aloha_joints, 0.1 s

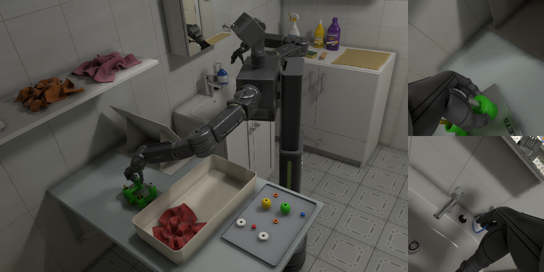R joints 92 131 -83 127 -101 64 -155, 273 -536 206, 0 0 -100, 90 -43 0, 81, tips 13 -10 103, 18 89 104, 3 90 105, -11 90 102, -24 88 86. L joints 89 75 -109 83 99 -34 -12, 539 457 53, -2 1 -100, -97 25 2, 30, tips 14 -17 104, 20 -60 105, 5 -60 105, -8 -34 52, -17 -34 47. Torso joints 744. Base. Camera -205 1449 1038, 30 -78 -55, -95 -29 -11
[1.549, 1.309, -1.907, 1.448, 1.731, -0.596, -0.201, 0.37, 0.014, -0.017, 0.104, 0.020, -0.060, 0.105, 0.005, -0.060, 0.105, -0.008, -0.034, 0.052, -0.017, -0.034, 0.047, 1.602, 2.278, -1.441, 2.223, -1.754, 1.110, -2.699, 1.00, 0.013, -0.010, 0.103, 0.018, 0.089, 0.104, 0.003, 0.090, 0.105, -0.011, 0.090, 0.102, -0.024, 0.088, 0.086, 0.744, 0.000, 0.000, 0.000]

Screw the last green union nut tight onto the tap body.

[1.403, 1.202, -1.723, 1.143, 2.250, -0.911, -1.145, 0.19, 0.014, -0.035, 0.099, 0.019, -0.049, 0.103, 0.005, -0.049, 0.102, -0.008, -0.034, 0.051, -0.017, -0.034, 0.045, 1.602, 2.278, -1.440, 2.225, -1.755, 1.112, -2.698, 1.00, 0.013, -0.010, 0.103, 0.018, 0.089, 0.104, 0.003, 0.090, 0.105, -0.011, 0.090, 0.102, -0.024, 0.088, 0.086, 0.744, 0.000, 0.000, 0.000]
